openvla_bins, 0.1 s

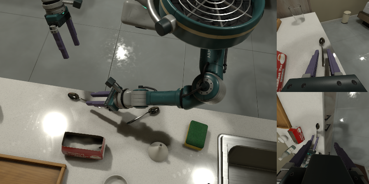R -237 -153 966, 20 78 59, 24 -62 75, 80. L -173 26 1024, -79 2 61, 36 -79 49, 28. Camera 1854, 7 -51 -86

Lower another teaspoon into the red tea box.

128 128 128 128 128 128 255 126 129 132 128 128 128 88
